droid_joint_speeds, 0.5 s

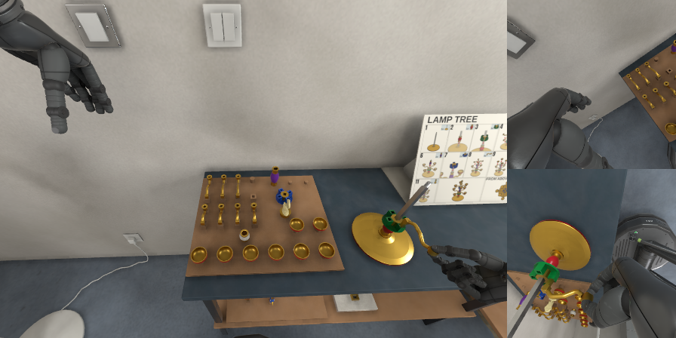R joints 108 123 -117 111 127 -64 105, 282 -430 132, 61 79 -7, -12 0 -99, 0, tips 17 38 123, 16 55 124, 7 45 62, -10 43 56, -22 42 50. L joints 111 48 -63 98 89 -114 49, 443 241 409, -26 0 -97, -97 0 26, 96, tips 15 12 123, 21 -106 124, 4 -106 125, -13 -107 122, -28 -104 102. Torso joints 248. Base. Head -5 39. Camera 115 -8 581, 72 -6 -69, -8 -100 1

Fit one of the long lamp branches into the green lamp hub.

[-0.01, 0.11, -0.05, 0.13, -0.10, 0.20, -0.01, 1.00, 0.000, 0.000, 0.000, 0.000, 0.000, 0.000, 0.000, 0.000, 0.000, 0.000, 0.000, 0.000, 0.000, 0.000, 0.000, 0.00, 0.00, 0.00, 0.00, 0.00, 0.00, 0.00, 0.00, 0.000, 0.000, 0.000, 0.000, 0.000, 0.000, 0.000, 0.000, 0.000, 0.000, 0.000, 0.000, 0.000, 0.000, 0.000, 0.000, 0.000, 0.000, 0.000, 0.00, 0.00]
